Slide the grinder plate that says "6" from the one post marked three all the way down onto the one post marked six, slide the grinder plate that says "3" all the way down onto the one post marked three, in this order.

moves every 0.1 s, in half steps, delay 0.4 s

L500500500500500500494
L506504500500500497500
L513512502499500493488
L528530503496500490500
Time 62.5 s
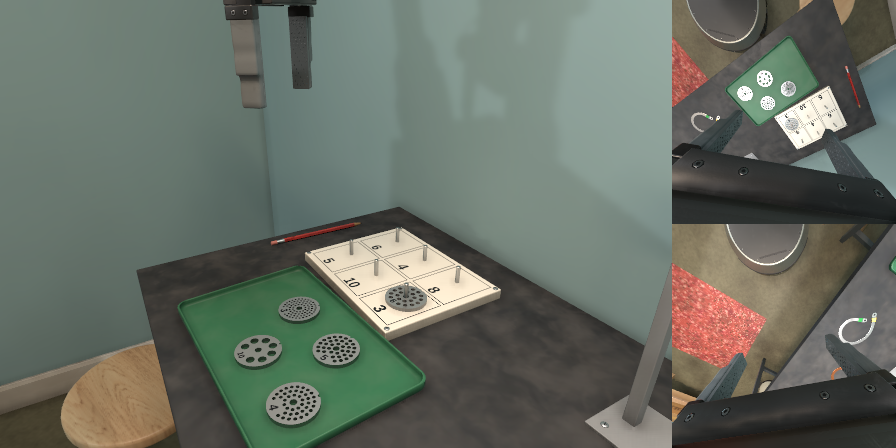C524 R478536243500600500529500596110e438445197 L486518371500600500529500596110e431433398

L545548507496500487494
L561566508495500486500
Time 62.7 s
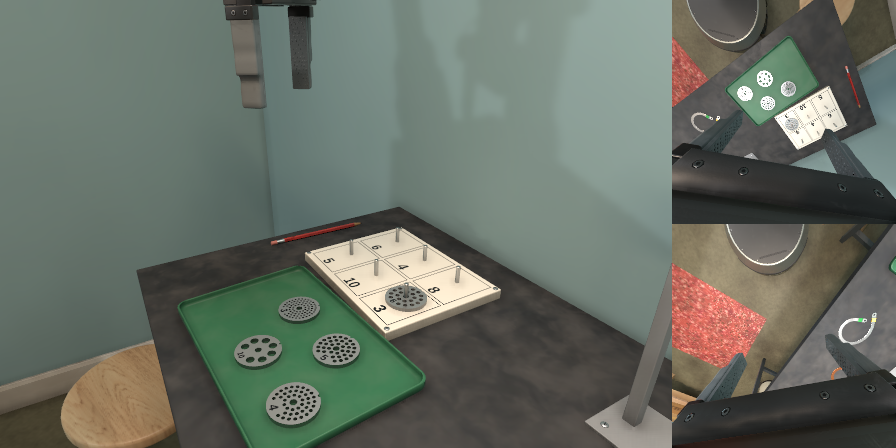C524 R478536243500600500529500596110e438445197 L487519371501600500529500596098e432433398

L569574509495500483493
L571578507495500480500
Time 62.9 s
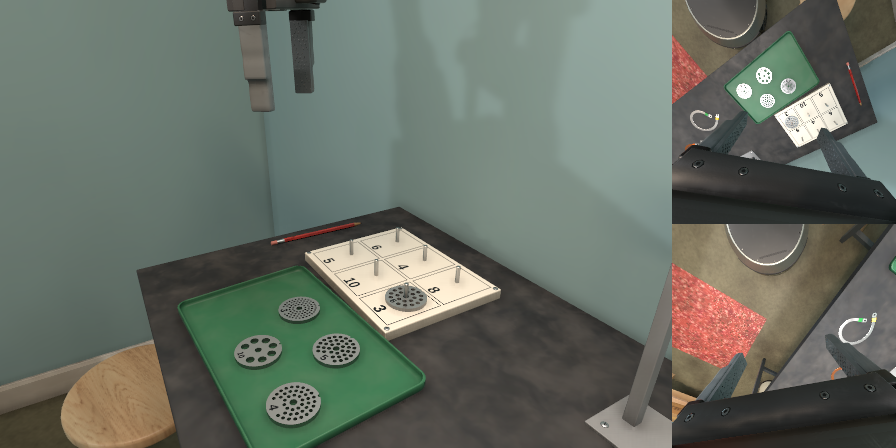C524 R477536243500600500529500596110e438445197 L489521371504600499529500596097e432435400

L571580507493500479494
L566580509493500479500
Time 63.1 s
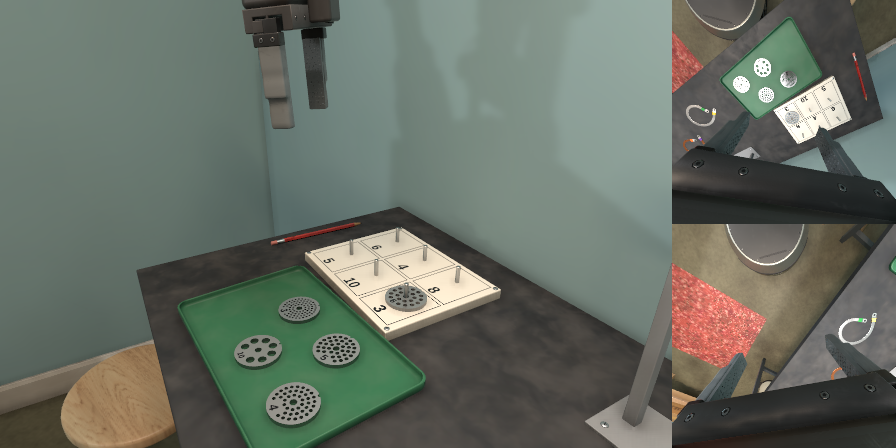C524 R478536243500600500529500596110e438445197 L497529372509600497529500596085e436440402

L563584509493500479494
L561586508495500477500
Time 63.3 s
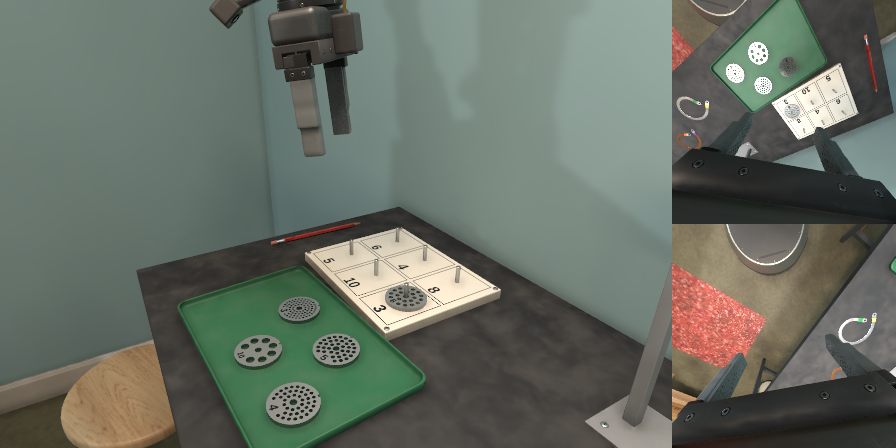C524 R478536243500600500529500596110e438445197 L504537373516599495530500596079e440445404

L555588506495500477500
L544580505493500479500
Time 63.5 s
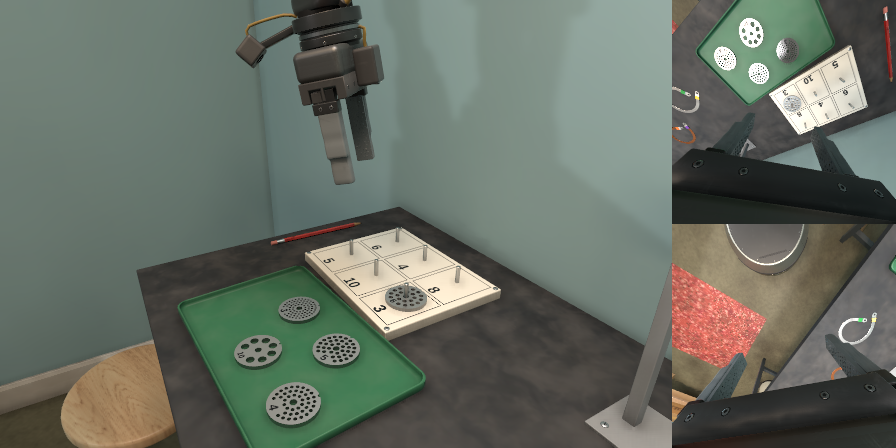C524 R478536243500600500529500596110e438445197 L510545374522597493530501596073e443452406

L532572505493500481500
L520560503495500483500
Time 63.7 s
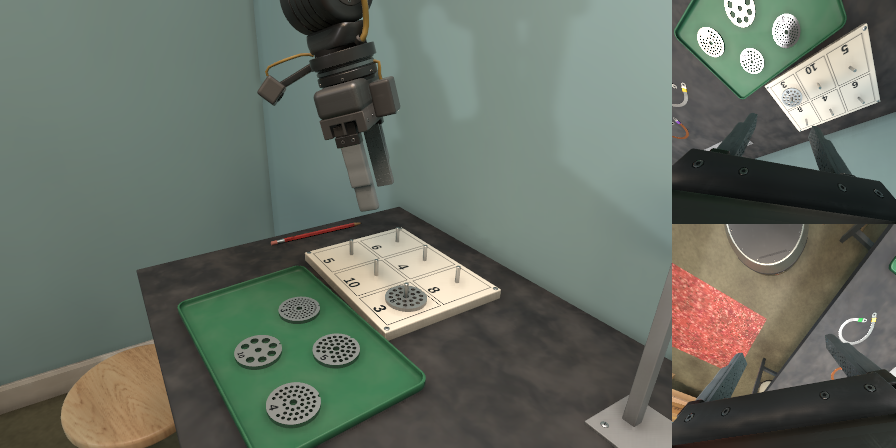C524 R478536243500600500529500596110e438445197 L516554375529595491530500596072e446458407

L513550502497500486497
L507536499497500489500
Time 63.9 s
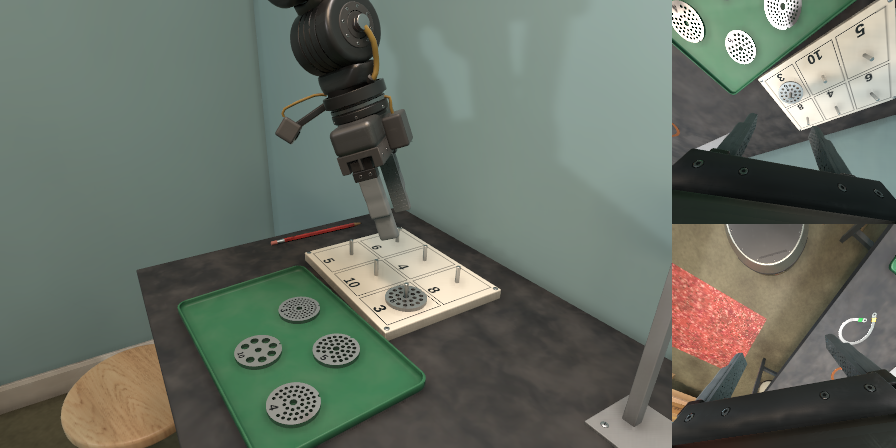C524 R478536243500600500529500596110e438445197 L520560375534593489530500596072e448465409

L504522499
L501512499
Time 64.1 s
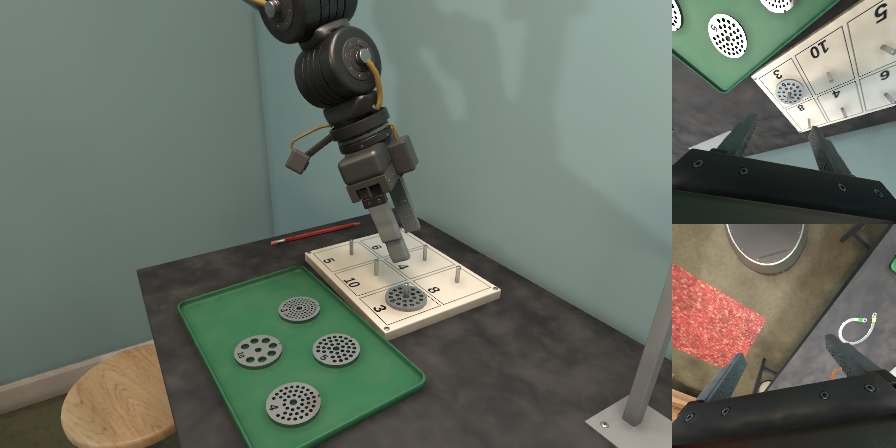C524 R478536243500600500529500596110e438445197 L522568376540591487529500596072e449470410

hold
L499500499
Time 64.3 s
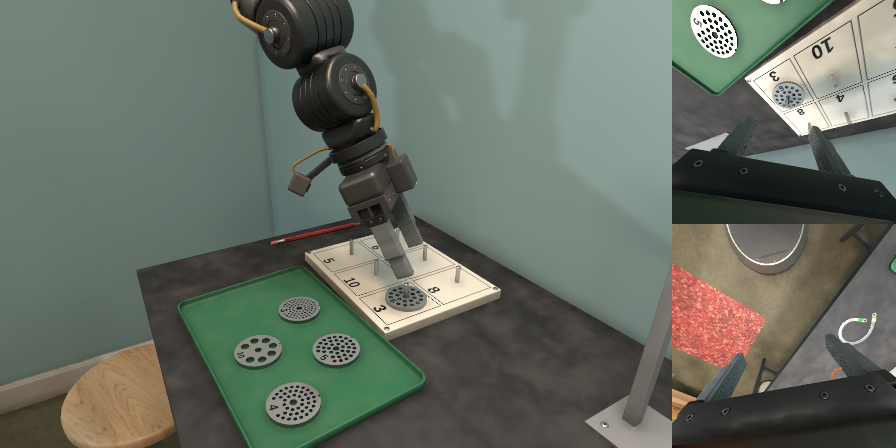C524 R478536243500600500529500596110e438445197 L523571376542590487530500596069e449473411

hold
hold
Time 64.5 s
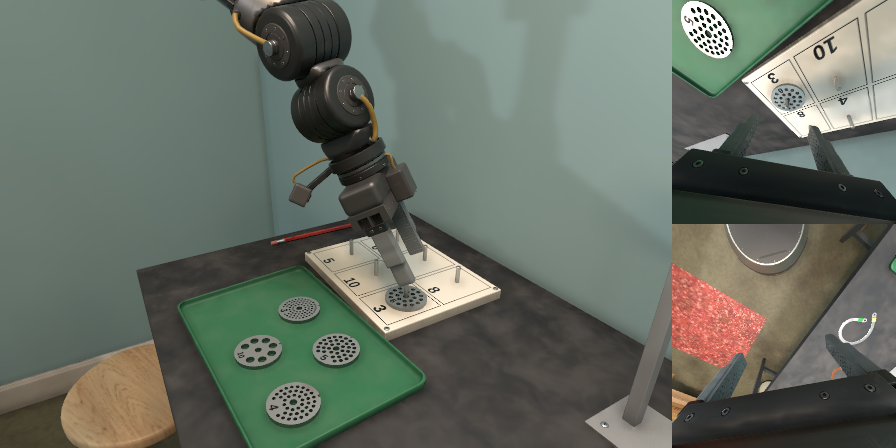C524 R478536243500600500529500596110e438445197 L523572376543589487530500596069e449474412

L500500500
hold
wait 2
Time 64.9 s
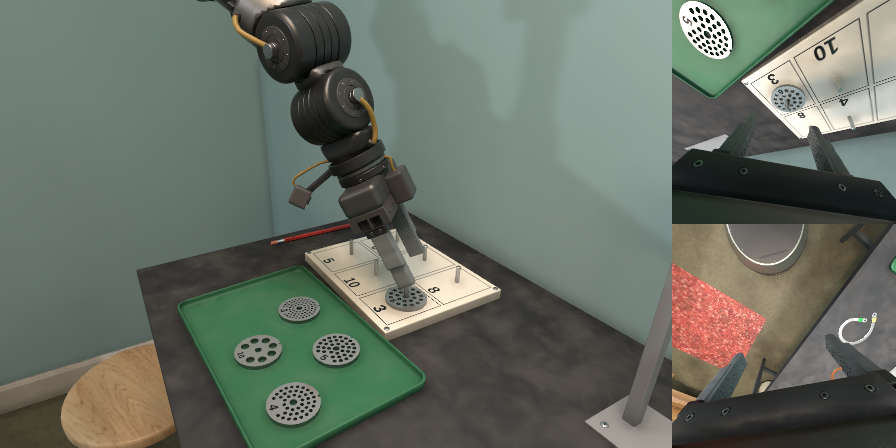C524 R478536243500600500529500596110e438445197 L523572376543589487530500596069e449474412

L499512499
L497526500
L499536501
L500538500
L500534500
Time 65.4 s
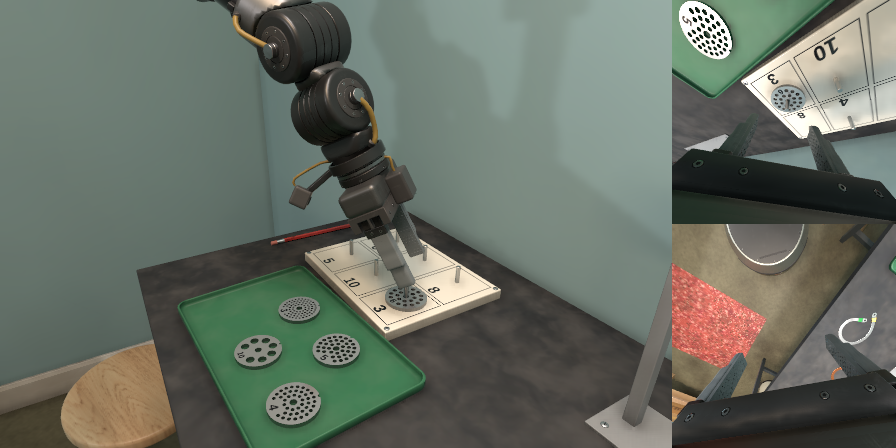C524 R478536243500600500529500596110e438445197 L523573376544589487530500596069e449475411

L500526500500500500494
L500516500
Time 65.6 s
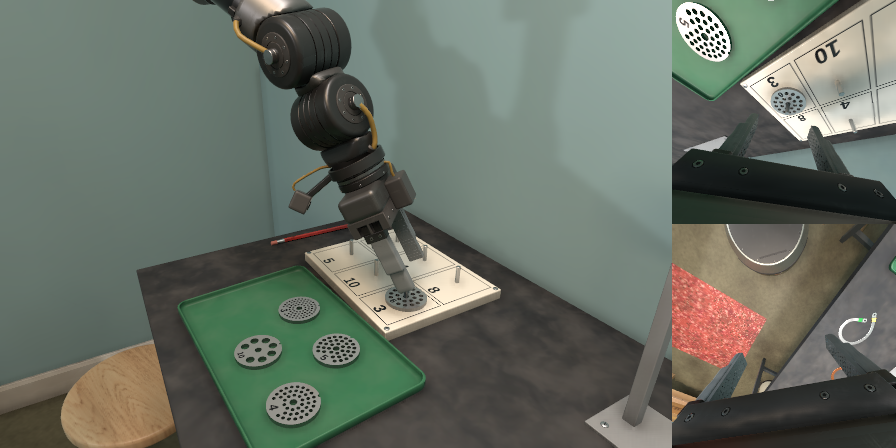C524 R478536243500600500529500596110e438445197 L523576376543589487530500596069e450476411

L499510499
hold
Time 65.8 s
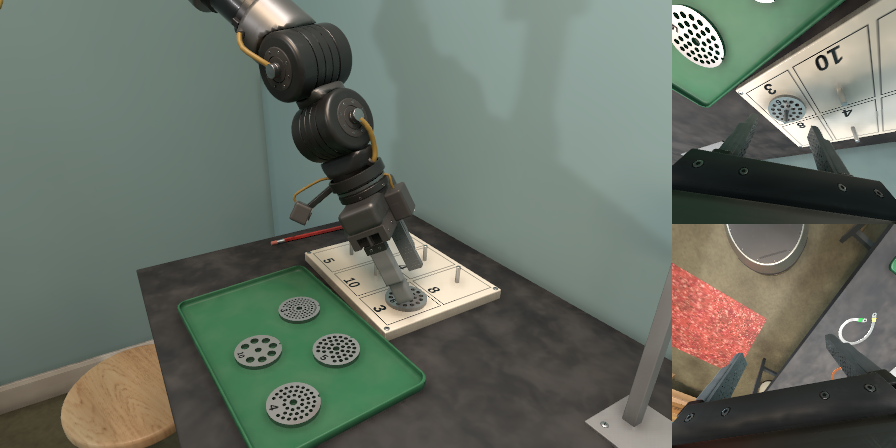C524 R478536243500600500529500596110e438445197 L523580376543589487530500596069e452478410

hold
L500500500
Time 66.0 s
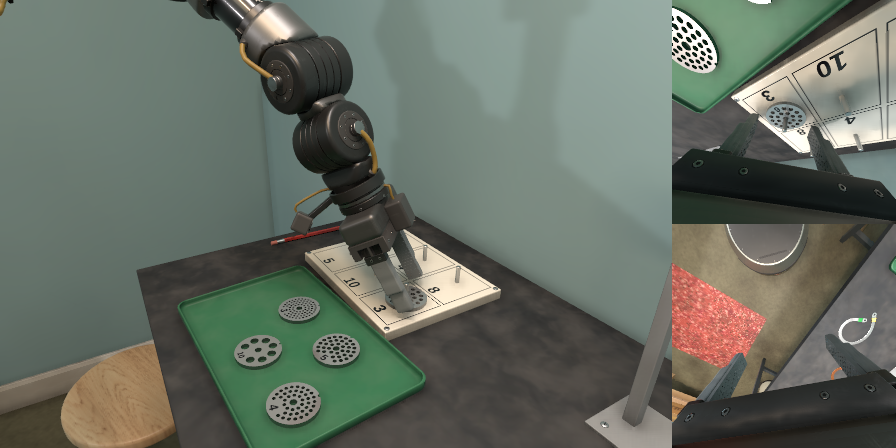C524 R478536243500600500529500596110e438445197 L523582376543589487530500596069e453478410

L500500500500500500460
L500500500500500500460
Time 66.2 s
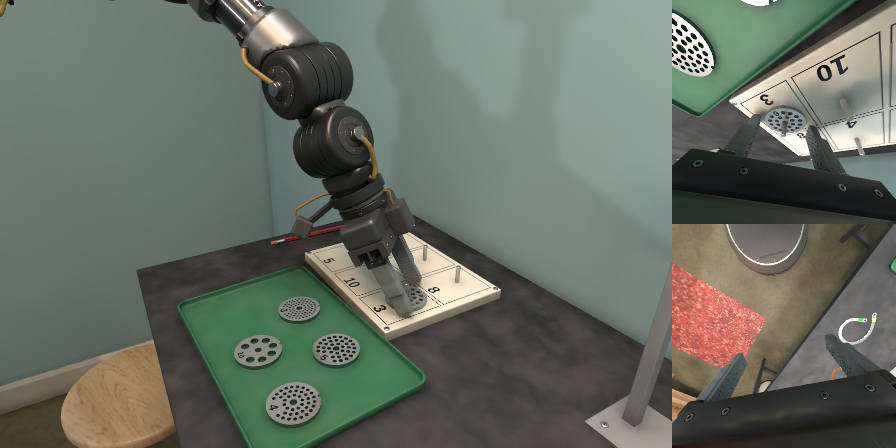C524 R478536243500600500529500596110e438445197 L523583376543589487530500596063e453479410

L500500500500500500460
L500500500500500500490
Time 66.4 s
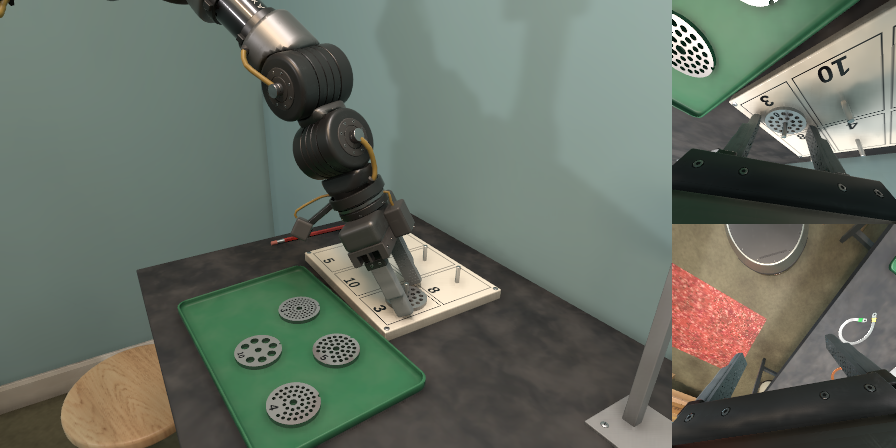C524 R478536243500600500529500596110e438445197 L523583376543589487530500596063e453479410

L500500500500500500490
L500500500500500500490
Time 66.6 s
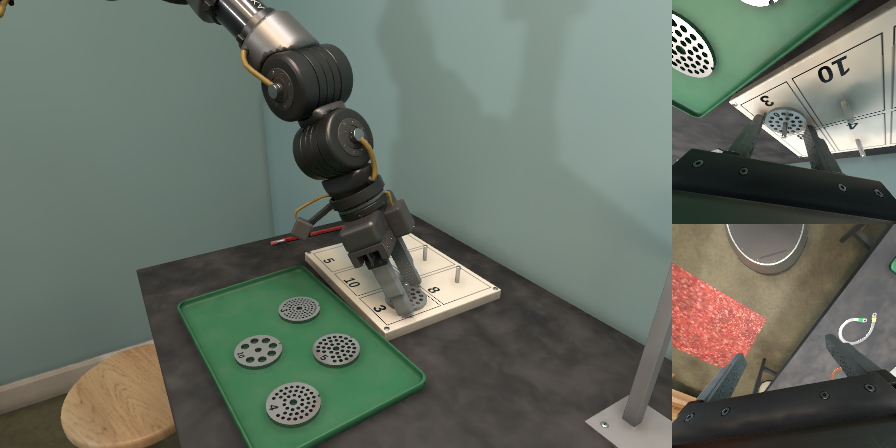C524 R478536243500600500529500596110e438445197 L523583376543589487530500596053e453479409

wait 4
L500492500
L500482500
L499464499
L497452500
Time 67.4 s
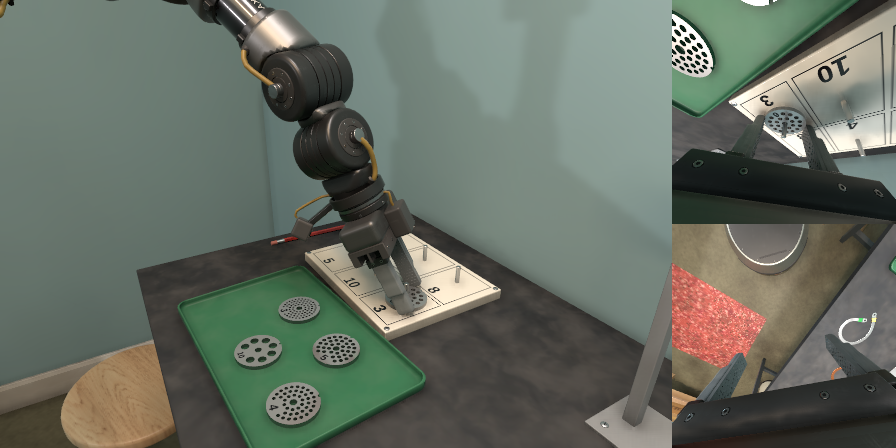C524 R478536243500600500529500596110e438445197 L523583376543589487530500596053e453479409

L498446510
L501452524
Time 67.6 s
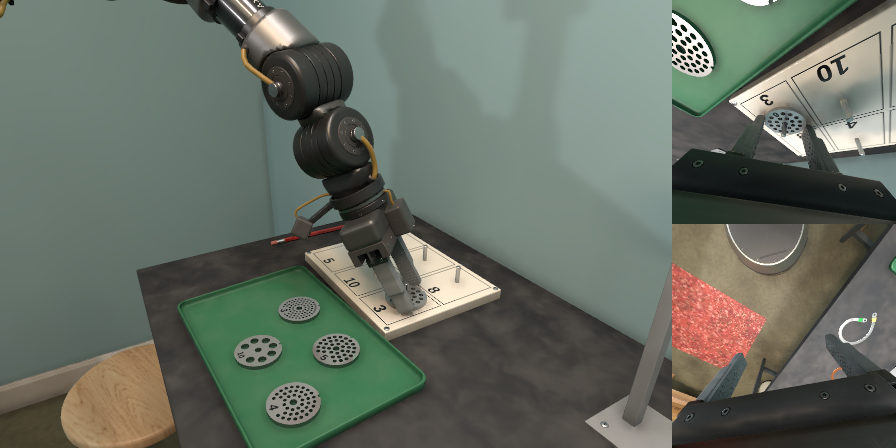C524 R478536243500600500529500596110e438445197 L523582376543589487530500596053e453478410

L504468554
L505484581
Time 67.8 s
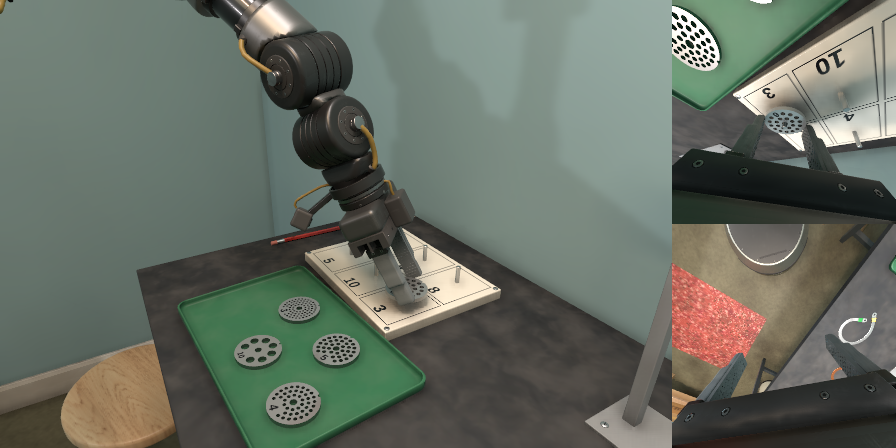C524 R478536243500600500529500596110e438445197 L523576376543589487530500595053e450476411

L505494601e458524529
L505498606e463524525
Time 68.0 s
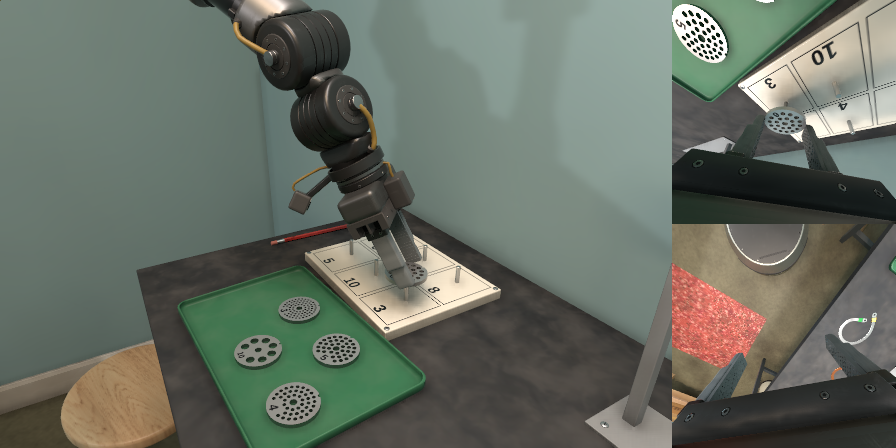C524 R478536243500600500529500596110e438445197 L523571379543589486530500595053e447475413

L505500601e474518516
L505502592
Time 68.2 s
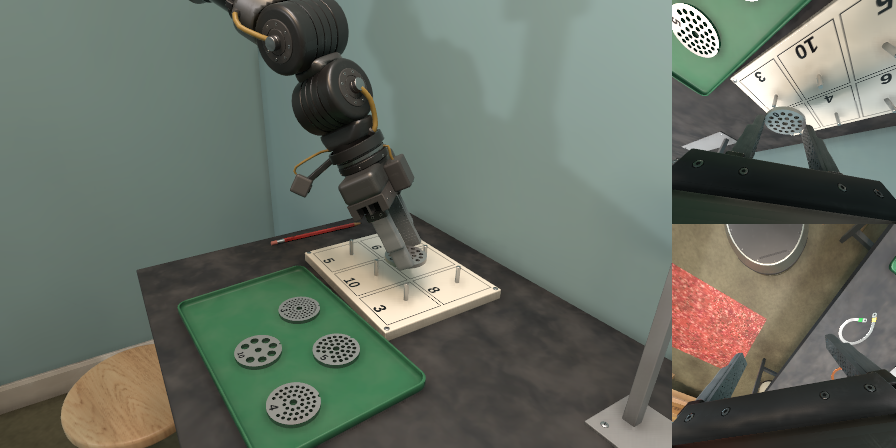C524 R478536243500600500529500596110e438445197 L523570385543589486530500595053e443477416

L505506581
L504512568
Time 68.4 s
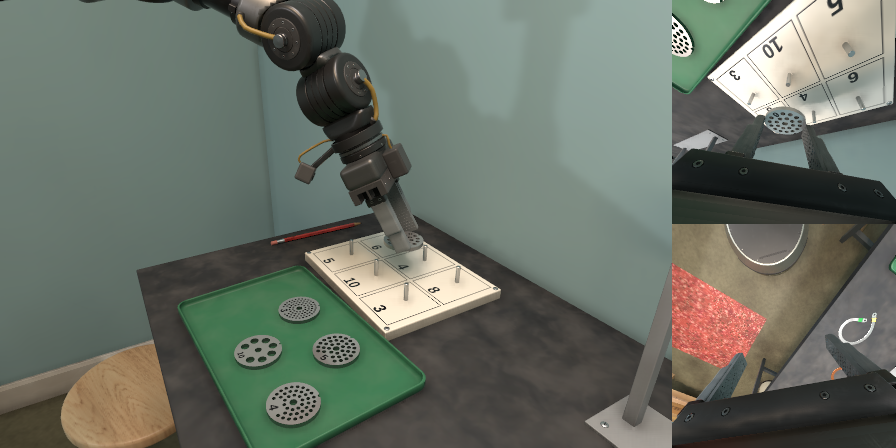C524 R478536243500600500529500596110e438445197 L524570396543589486530500595053e439480418

L503518550
L502520534
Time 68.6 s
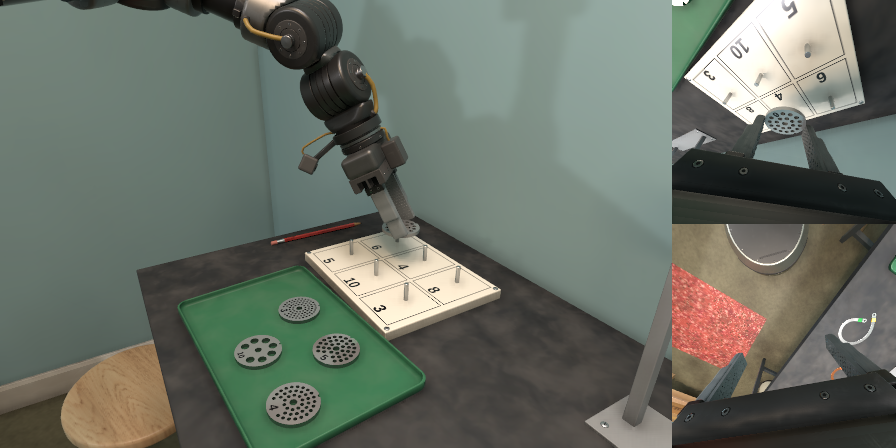C524 R478536243500600500529500596110e438445197 L524570406543589486530500595053e437481420

L501518518
L500512506
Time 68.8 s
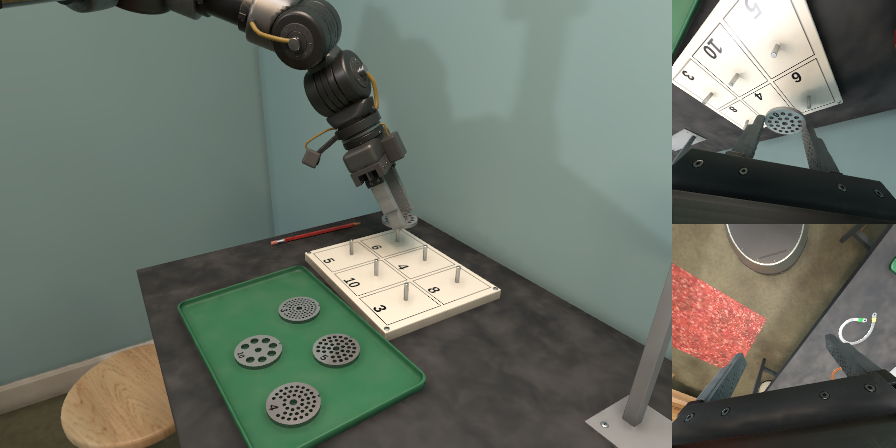C524 R478536243500600500530500596110e438445197 L525572414543589486530500595053e437482420

L500506500
hold
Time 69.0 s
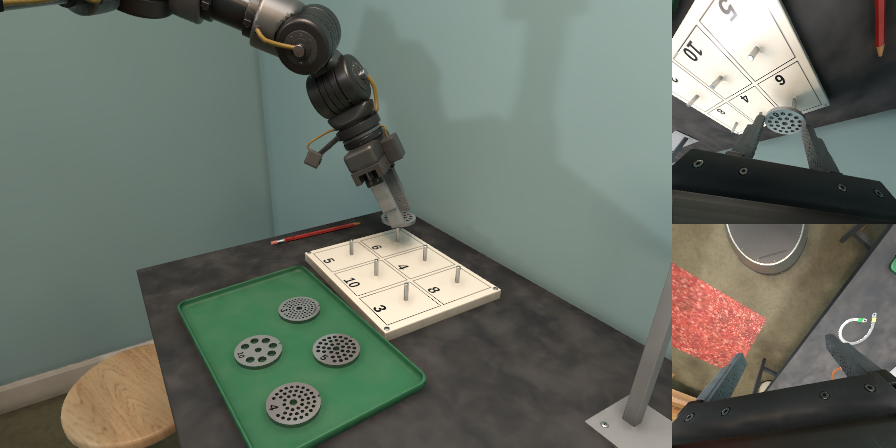C524 R478536243500600500529500596110e438445197 L525574417543589487530500595053e438483420

hold
hold
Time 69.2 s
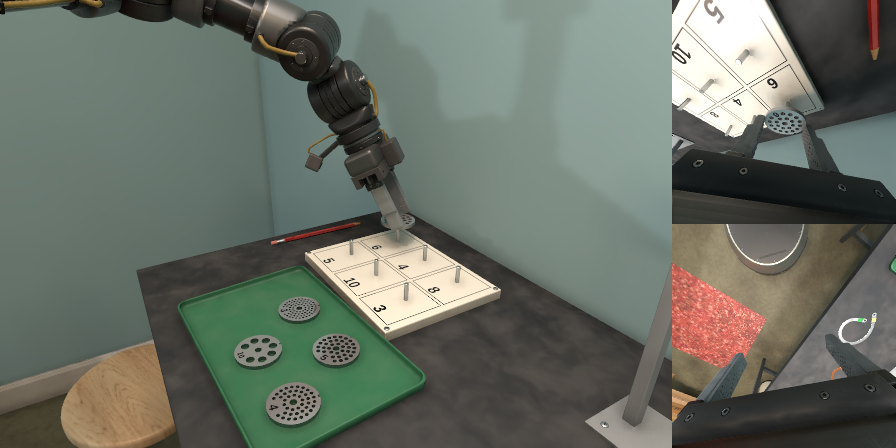C524 R478536243500600500529500596110e438445197 L525575418543589487530500595053e439484419

hold
hold
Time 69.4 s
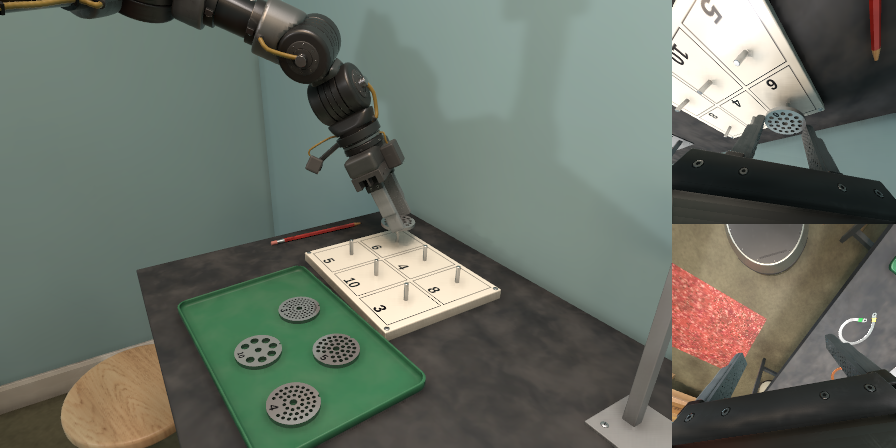C524 R478536243500600500529500596110e438445197 L525575418543589487530500595053e439484419

hold
L500502500
L501504501
L501506501
L500504500
L499506499
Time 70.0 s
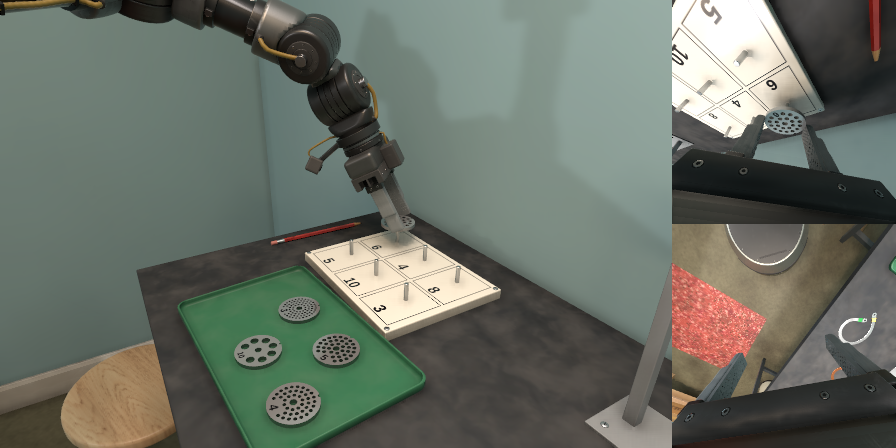C524 R478536243500600500529500596110e438445197 L525576418543589487530500595053e439484419

L499506499
L500506500
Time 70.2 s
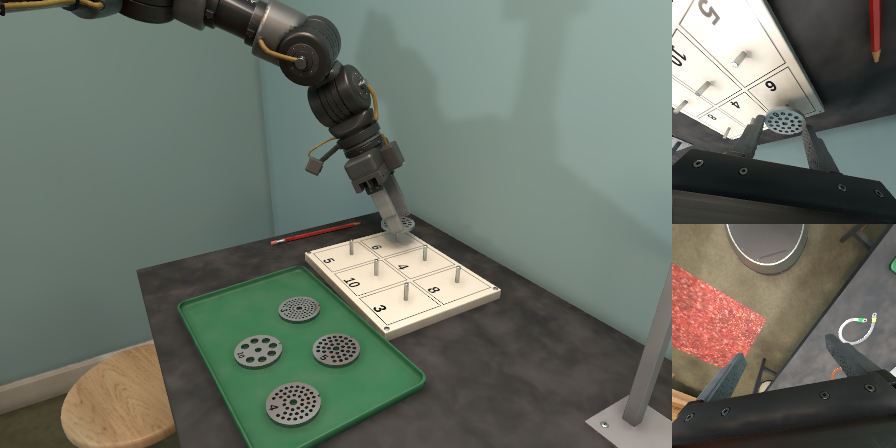C524 R478536243500600500529500596110e438445197 L525576418543589487530500595053e439484419

L500506500
hold
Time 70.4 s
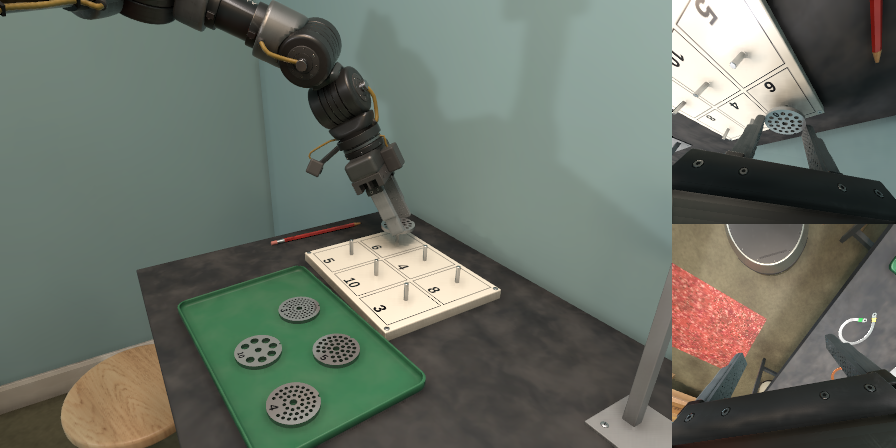C524 R478536243500600500529500596110e438445197 L525577418543589487530500595053e439485419

hold
hold
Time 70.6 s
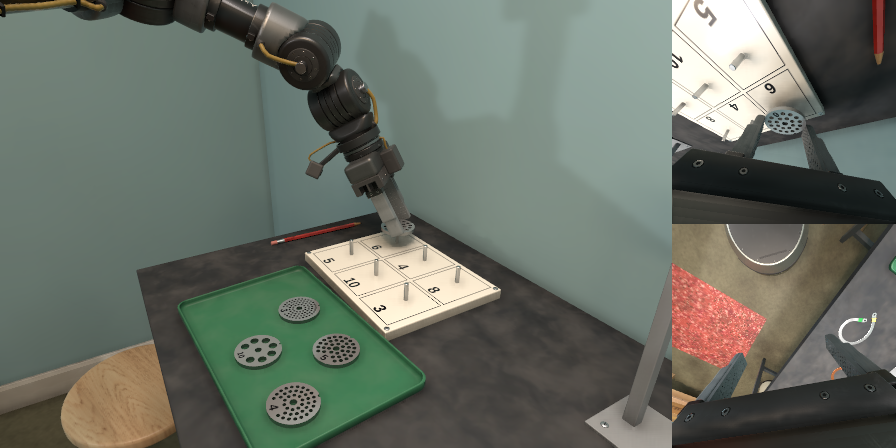C524 R478536243500600500529500596110e438445197 L525578418543589487530500595053e440485419

hold
L500508500
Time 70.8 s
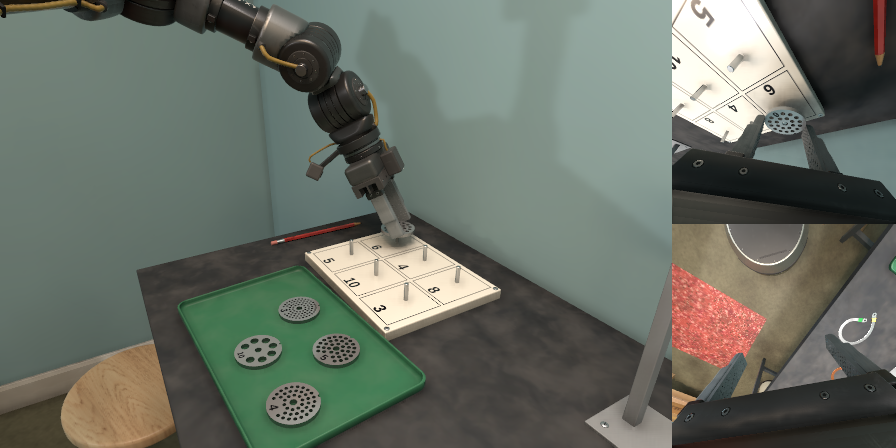C524 R478536243500600500529500596110e438445197 L525578418543589487530500595053e440485419

L500516500
L500520500
L499520499
L499516499
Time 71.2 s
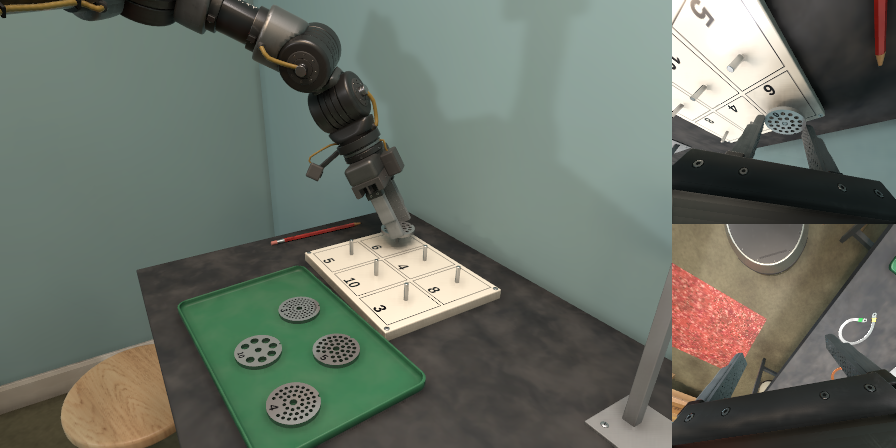C524 R478536243500600500529500596110e438445197 L525579418543589487530500595053e440485419

L500510500
hold
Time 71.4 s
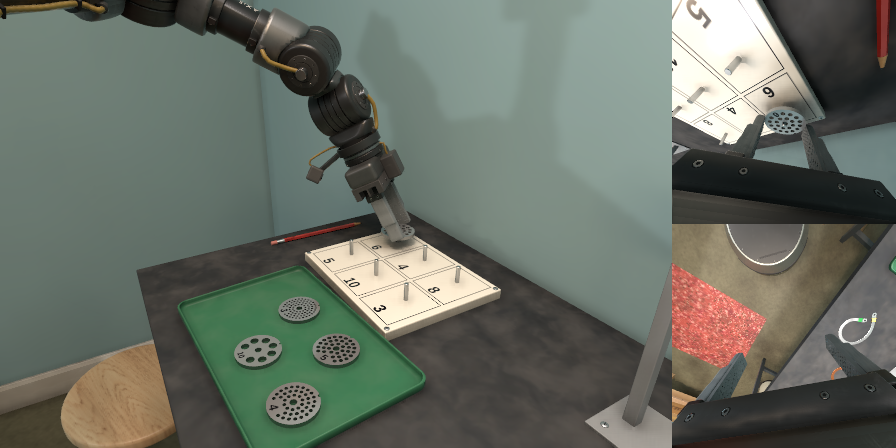C524 R478536243500600500529500596110e438445197 L525580418543589487530500595053e441486418

hold
hold
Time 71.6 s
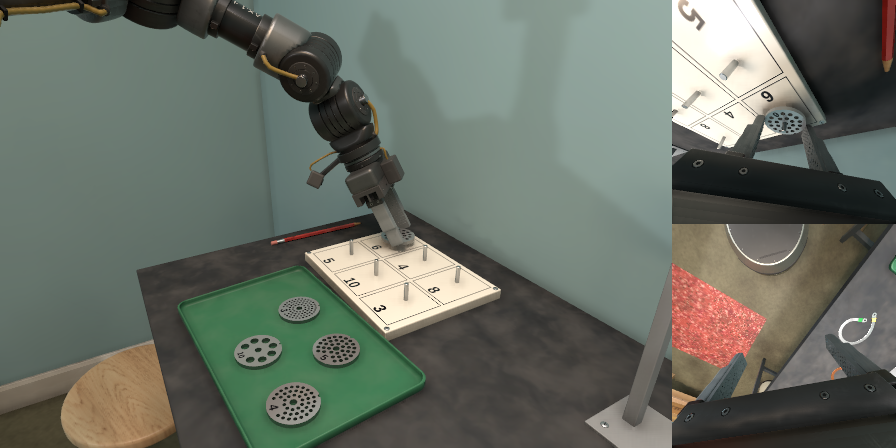C524 R478536243500600500529500596110e438445197 L525582418543589487530500595053e442486418

L500500500500500500515
hold
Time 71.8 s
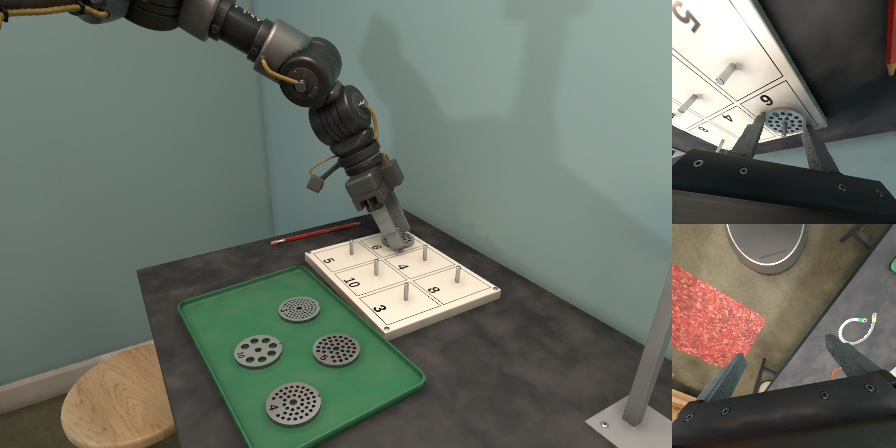C524 R478536243500600500529500596110e438445197 L525583418543589487530500595053e442486418

hold
hold
hold
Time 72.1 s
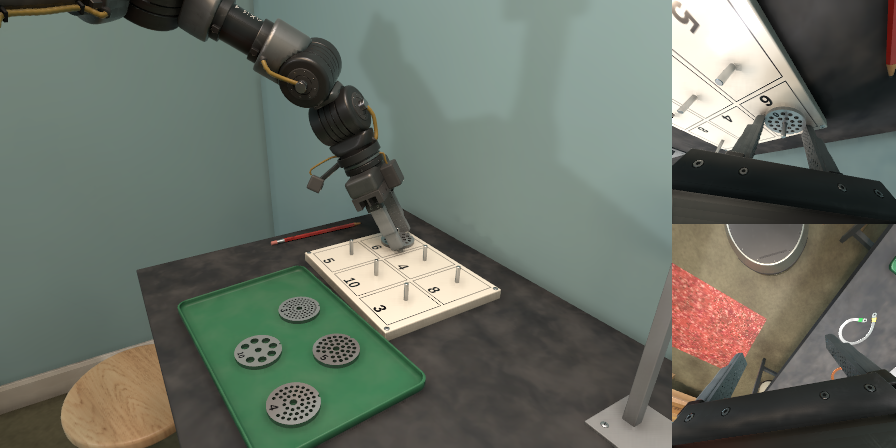C524 R478536243500600500529500596110e438445197 L525583418543589487530500595053e442486418

hold
hold
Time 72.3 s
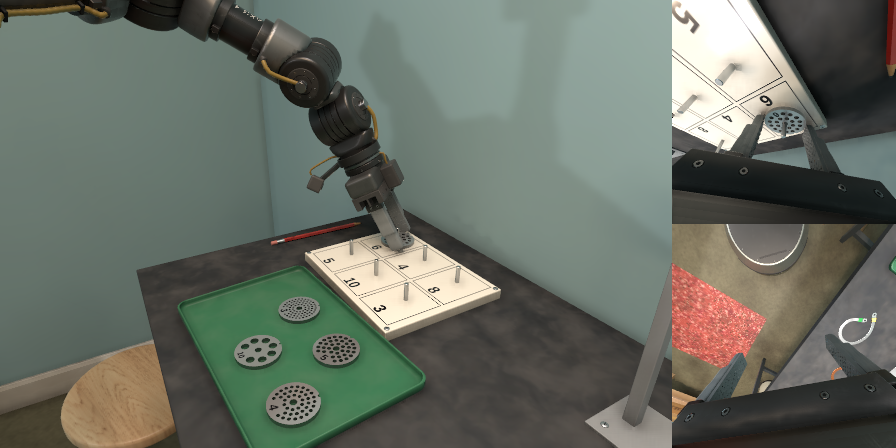C524 R478536243500600500529500596110e438445197 L525583418543589487530500595068e442486418

hold
L500486500
L499470499
L494452494
L488444487e467488515
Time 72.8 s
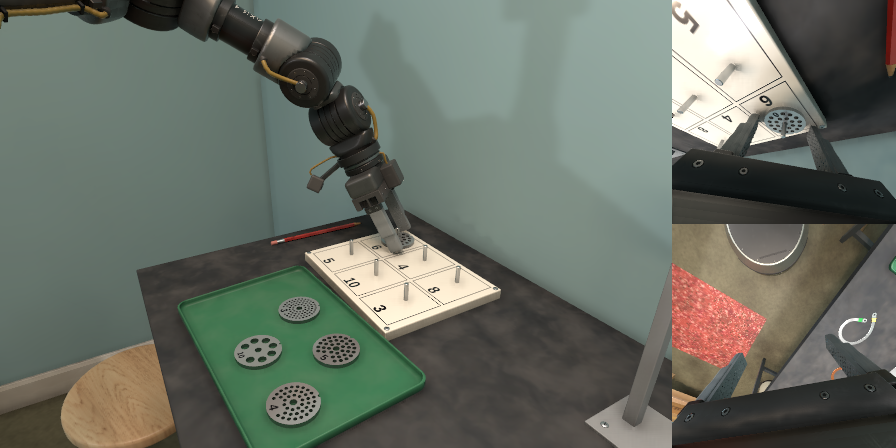C524 R478536243500600500529500596110e438445197 L525583418543589487530500595068e442486418

L479454473e470482512
L468470461e470468509
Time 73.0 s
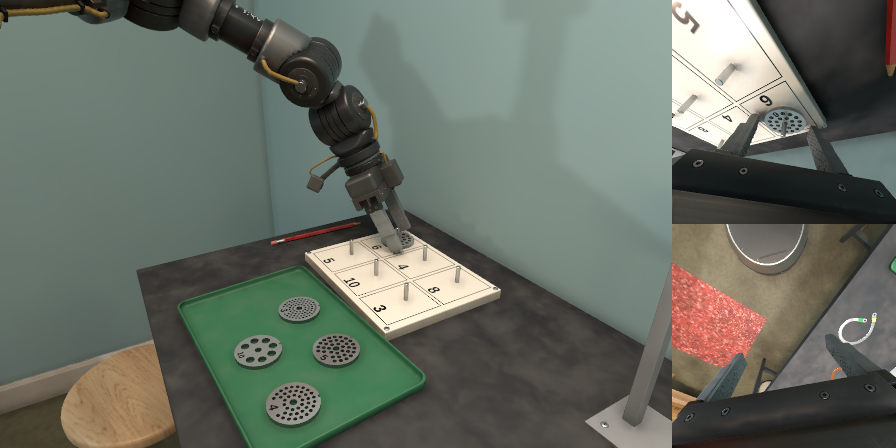C524 R478536243500600500529500596110e438445197 L525582418543589487530500595068e441486419

L461482454e474460505
L450488442e474452502
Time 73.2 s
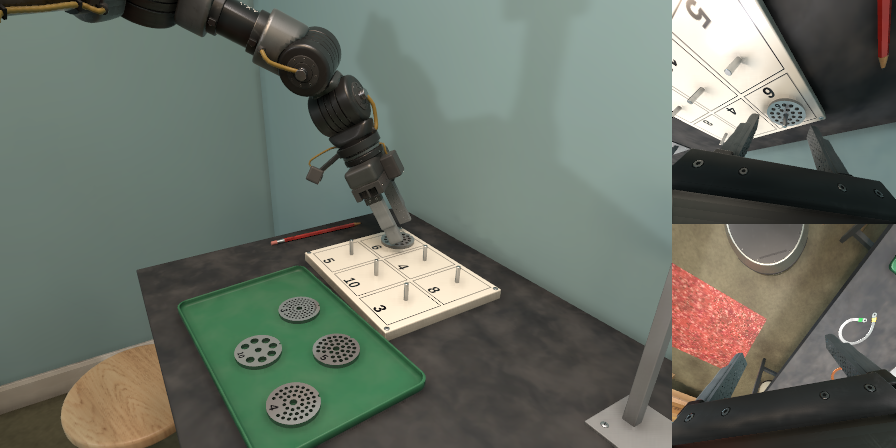C524 R478536243500600500529500596110e438445197 L525577417544589487530500596068e437485420

L434494425e475448499
L424498415e477450497
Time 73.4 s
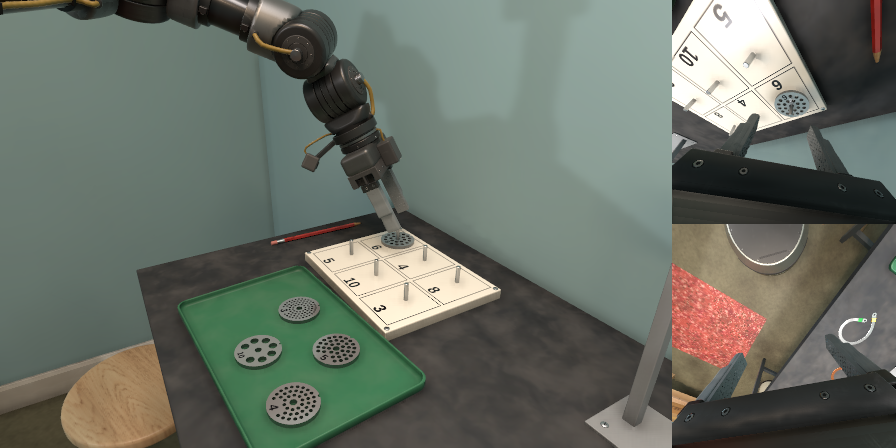C524 R478536243500600500529500596110e438445197 L522572414544589487530500596068e434482421

L421498412500500500503
L424500412
